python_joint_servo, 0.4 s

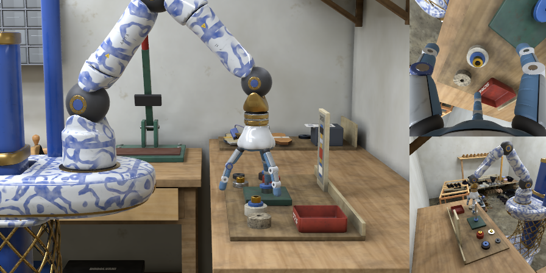R joints 18 30 3 108 -2 42 -16, 487 -121 89, 1 0 -100, 100 4 1, 142, tips 0 -82 147, 71 41 147, -71 41 147. Torso joints 540. Base. Camera 338 -1628 457, 2 99 -16, 100 -2 0
arm.servo_j([0.321, 0.516, 0.054, 1.887, -0.037, 0.735, -0.284])
arm.gripper.move(0.142)
arm.move_thumb(0.000, -0.082, 0.147)
arm.move_index(0.071, 0.041, 0.147)
arm.move_middle(-0.071, 0.041, 0.147)
torso.move(0.540)
base.move(0.000, 0.000, 0.000)

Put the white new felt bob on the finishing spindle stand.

arm.servo_j([0.328, 0.505, 0.057, 1.916, -0.033, 0.700, -0.291])
arm.gripper.move(0.119)
arm.move_thumb(0.000, -0.067, 0.146)
arm.move_index(0.057, 0.033, 0.146)
arm.move_middle(-0.057, 0.033, 0.146)
